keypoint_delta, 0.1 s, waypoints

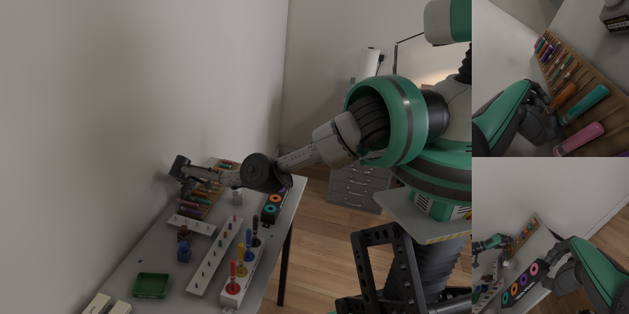R 283 736 1154, -71 30 -64, -51 40 76, 26, tips 15 27 124, 24 67 125, 6 68 125, -10 40 67, -21 39 60. L -176 835 1066, -28 95 12, -39 0 -92, 12, tips 17 -28 106, 17 -66 108, 6 -43 74, -10 -40 66, -21 -39 60. Base. Camera 840, 0 54 84, 100 0 0

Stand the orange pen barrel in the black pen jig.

R500499499502501498498503505t500500500i500500500r500500500l500499499 L499500500505501506499501494t501496500i501506500m500500500r500500500l500500500 B500500500
